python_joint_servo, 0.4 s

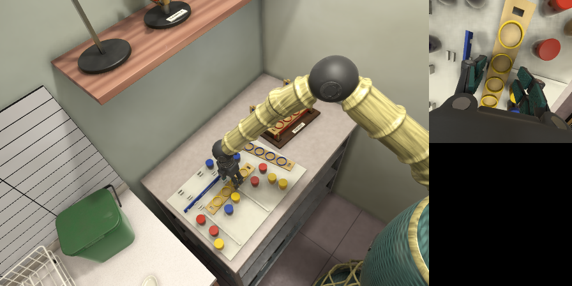R joints 132 -10 20 93 -16 -42 125, 761 29 70, -1 -5 -100, -100 4 1, 64. Torso joints 662. Base. Camera 274 438 1123, 51 -38 -77, -74 -65 -16
arm.servo_j([2.307, -0.168, 0.346, 1.624, -0.288, -0.726, 2.185])
arm.gripper.move(0.064)
torso.move(0.662)
base.move(0.000, 0.000, 0.000)

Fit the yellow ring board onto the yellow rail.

arm.servo_j([2.264, -0.187, 0.326, 1.619, -0.285, -0.682, 2.186])
